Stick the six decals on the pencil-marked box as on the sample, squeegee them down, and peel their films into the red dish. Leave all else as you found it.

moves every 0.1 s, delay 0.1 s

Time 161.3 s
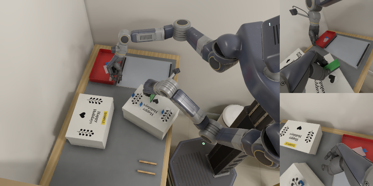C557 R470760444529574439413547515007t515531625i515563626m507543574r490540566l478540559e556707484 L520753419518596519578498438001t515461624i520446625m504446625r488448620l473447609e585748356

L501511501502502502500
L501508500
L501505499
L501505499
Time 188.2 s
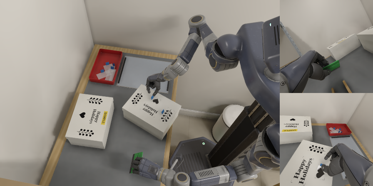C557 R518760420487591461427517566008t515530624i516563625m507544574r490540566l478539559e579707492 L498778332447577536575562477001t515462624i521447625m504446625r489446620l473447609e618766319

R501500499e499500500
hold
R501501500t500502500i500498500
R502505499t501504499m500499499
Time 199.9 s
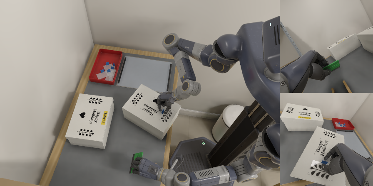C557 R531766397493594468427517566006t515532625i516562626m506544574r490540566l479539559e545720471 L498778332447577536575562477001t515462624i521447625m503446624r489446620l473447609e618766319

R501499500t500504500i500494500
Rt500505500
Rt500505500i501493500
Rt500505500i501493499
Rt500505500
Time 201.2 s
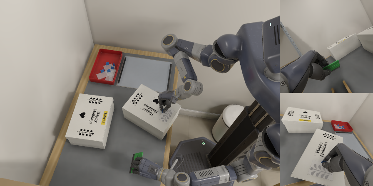C557 R531762397488595470426512567000t515539625i517551626m506544570r490540562l478539556e542719468 L498778332447577536575562477001t515462624i521447625m503446624r489446620l473447609e618766319

R502490499501500502500
hold
hold
hold
hold
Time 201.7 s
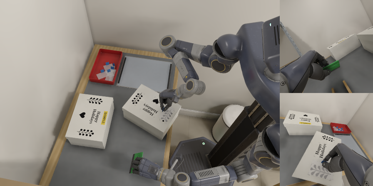C557 R532760397487595471426510567000t515539625i517551626m506544569r490541561l478540555e541719466 L498778332447577536575562477001t515462624i521447625m504446624r489446620l473447609e618766319

R495500507500502500500 L498500503500502500500
R488500516500504500500 L495499508500505499500
R479499527499507499500 L490498514500509497500
R472499535499509499500e532483535 L487499519500512496500
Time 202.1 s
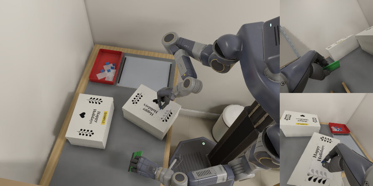C557 R526760403486595472431511571000t515539625i517551626m506544569r490541561l478540555e547716474 L495778336452578539574560471001t515462624i521447625m504446624r489446620l473447609e612766322

R469499539499510500500e534482532 L485498522500514496500
R468499541499510500500e534485525 L483498523500515496500
R467499541499511499500e529489519 L483498523499515496500
R467499540500511499500e521493513 L483498523499515496500
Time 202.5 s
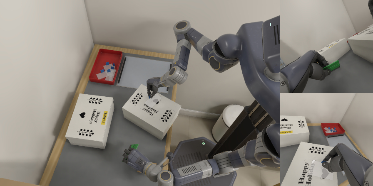C557 R511760421483595472443513581000t515539625i517551626m506544569r490541561l478540555e562709486 L488778347467581548569556454001t515462624i521447625m504446624r488446620l473447609e594762329

R467499540500511500500e515492509 L484498521500514496500
R468499540499511500500 L486498518500512496500
R468499540499511500500 L491498514500509497500
R468499540500511500500e502497502 L495499509500505499500
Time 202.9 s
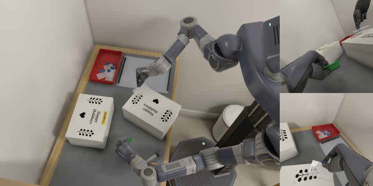C557 R496760440479594474457515589000t515539625i517551626m506544569r490541561l478540555e568708489 L482778355481583553563552442001t515462624i521447625m504446624r488446620l473447609e580756330

R467500539500510500500e496495500 L498506504500502500500
R466502538500510500500e491497497 L501515500
R465505536499510500500e488500495 L501519498500500500500
R464509535499509500500 L501520499
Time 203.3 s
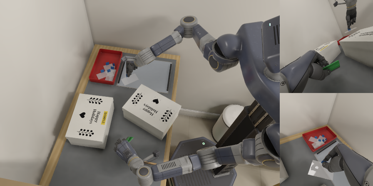C557 R481762457477594477472516595000t515539625i517551626m506544569r490541561l478540555e565706488 L482783356482583553562551441001t515462624i521447625m504446624r488446620l473447609e579756330

R462513532500508500500 L501516500
R462517529500507500500 L501511499t501488496i500508497m500502500
R461520527500507500500e474506483 L501505499t500496499i500503499m500501500r500501500
R461522525500506501500e469505479 L502501499t500501500i500499500m500499500r500499500l500499500
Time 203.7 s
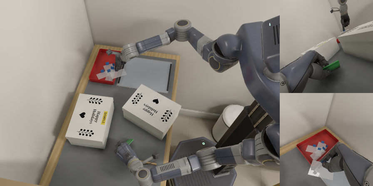C557 R465768470475594478481518597000t515539625i517551626m506544569r490541561l478540555e558708484 L482789356482583553562551441001t515462624i521447625m504445625r488446620l473447609e579756329

R462525522500505501500t501506498i500496499m500500499r500501499e468507475 L504499497502499502500t500502500i499498500m500498500r500498500l500498500
R465528520500505500500 L506498495504497504500t500503500i500497500m500496500r500496500l500496500
R474532515500504500500 L508500494505497504500t500504500i500496500m500495500r500495500l500495500
R484535508501502501500 L509501493504497503500t500509500i500490500m500491500r500490501l500489500
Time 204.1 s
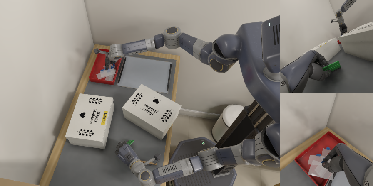C557 R448782481474594479490519598000t515539625i517551625m506544568r490542561l478540555e542713471 L483789355477579556562557445009t515466625i521443625m504442625r488443620l473443609e582758329

R494531503501501501500 L511503491503498502500t500507499r499492501e508503502
R500523500t501504499i500497499 L511506491r499494501l500491500
R502514498t500501500i500499500 L510508493t500501500r499497500
R502507498t500499500i500501500 L510509493i500499500m500499500
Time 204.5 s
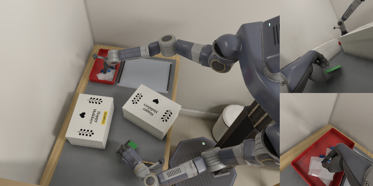C557 R446793482473594480490518598000t515538625i517551625m506544568r490542561l478540555e539718465 L487791352475578558562559448023t515473624i521435625m504435625r488434621l473432609e586759329

R501502498t500498500i500503501 L512507490r500499500
Rt500497499i499503500 L513500488499500499500
Rt500496500i499504500 L511485491496500496500
Rt500494500i499509500m500500503r500500502l500500502 L507472495494500493500
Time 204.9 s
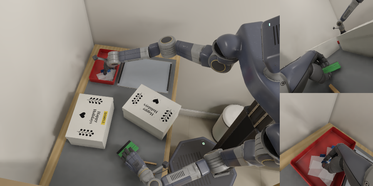C557 R446793482473594480490518598000t515536624i516553626m506544568r490542561l478540555e539718464 L491792348476579557563557447024t515473625i521434625m504434625r487433621l473432609e589761328

Rt500496500i499510500m500500504 L504471498494500493500
Rt500498500m500500505 L503478499496500495500
Rm500500502r500500502l500500502 L502488499498500497500
Rm500500502r500500502
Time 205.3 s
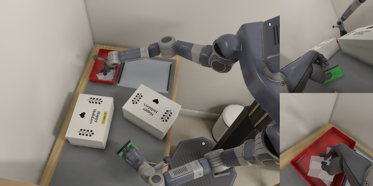C557 R446794482473594480490518598006t515532625i516561626m506544573r490542563l478540557e539718464 L493782347483585550567547443024t515473625i521434625m504434625r487433621l473432609e589761328

hold
Rr500499501
Rr500499501l501499501
hold
R502498500r500499501
hold
R502498499
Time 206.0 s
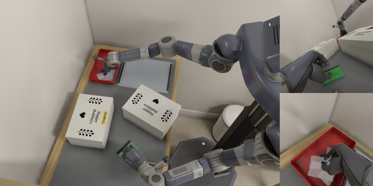C557 R446793482473594480490518598006t515532625i516562626m506544574r490540566l479539559e539718465 L493781347483585550567547443024t515473625i521434625m504434625r487433621l473432609e589760328

hold
hold
R503490500
R504481500
R504479501
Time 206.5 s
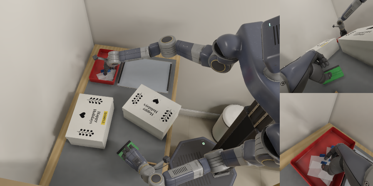C557 R446792482473594480490518598006t515532625i516562626m506544574r490540566l479539560e539718466 L493781347483585550567547443024t515473625i521434625m504434625r487433621l473432609e589760328

R503482501e500490506
R502488500
hold
hold
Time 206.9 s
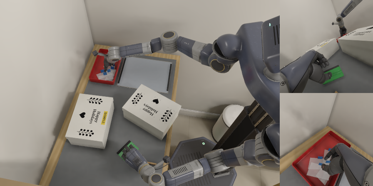C557 R447785483473594480490518598006t515532625i516562626m506544574r490540566l479539560e541714469 L493781347483585550567547443024t515473625i521434625m504434625r487433621l473432609e589761328

hold
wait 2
Rt500496501i499506501
Rt500483502i499521502
Rt500467501i499535500
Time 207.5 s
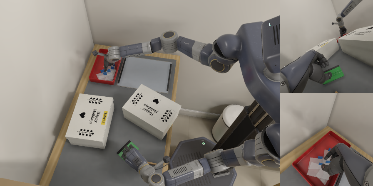C557 R447785483473594480490518598014t515527626i515568627m506544574r490540566l479539560e541714469 L493781347483585550567547443024t515473625i521434625m504434625r487433621l473432609e589761328

Rt501462498i500535498
Rt501471496i501525496
hold
hold
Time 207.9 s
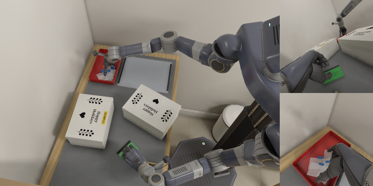C557 R447785483473594480490518598070t515490624i515605624m506544574r490540566l479539560e541714469 L493781347483585550567547443024t515473625i521434625m504434625r487433621l473432609e589761328

hold
R502497497501497500500t500508501i500496501 L510497498499497502500
R503496494502493500500t500516501i500488502 L521494496498494503500
R505493491502489501500t499516498 L535491494497490505500
